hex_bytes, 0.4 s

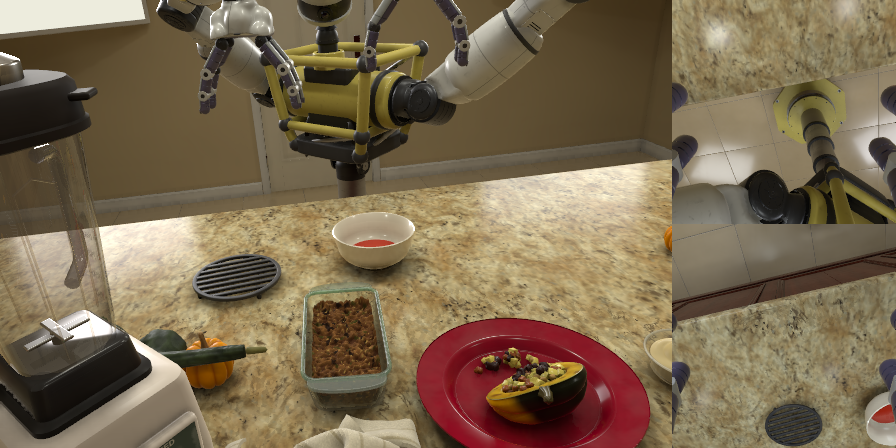R -232 275 1375, 0 100 0, 100 0 -8, 202, tips 29 -117 235, 29 116 235, -29 116 235, -29 -116 235. L 177 196 1343, 0 100 -1, -100 0 8, 187, tips 29 107 235, 29 -106 235, -29 -106 235, -29 106 235. Camera 557, -3 42 91, 100 7 0

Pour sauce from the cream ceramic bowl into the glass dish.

800800800800800800000800800800800800800800800800800800800B129339EC7F38947FF13B8008187F98007F08048007F080480080F804
